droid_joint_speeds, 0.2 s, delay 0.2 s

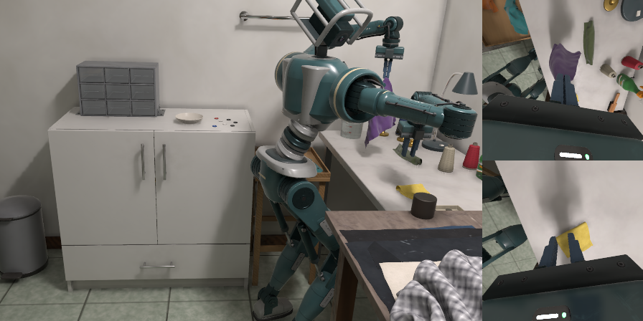R joints 83 70 -87 139 86 -79 -3, 311 -208 897, 6 16 -98, 95 -31 0, 22. L joints 118 31 -89 94 -64 103 -64, 427 115 1123, 1 -1 -100, 77 -64 1, 2. Torso joints 347. Base. Camera -842 -1400 1416, 36 87 -35, 93 -37 4

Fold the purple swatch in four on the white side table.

[-0.09, 0.08, 0.09, -0.02, 0.06, 0.43, -0.10, 0.80, -0.08, -0.02, 0.10, 0.00, -0.05, 0.05, -0.62, 0.99, 0.000, 0.000, 0.000, 0.00]
